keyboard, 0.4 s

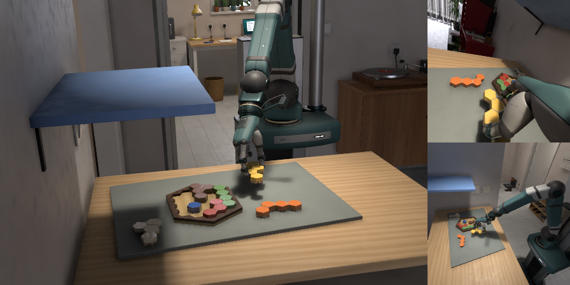R 87 459 1161, 22 96 -17, -63 0 -78, 38, tips 15 10 124, 15 82 125, 6 45 64. Base. Camera 531, -1 31 95, 100 4 0

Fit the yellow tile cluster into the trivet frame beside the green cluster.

> a69 s52 e4 x15
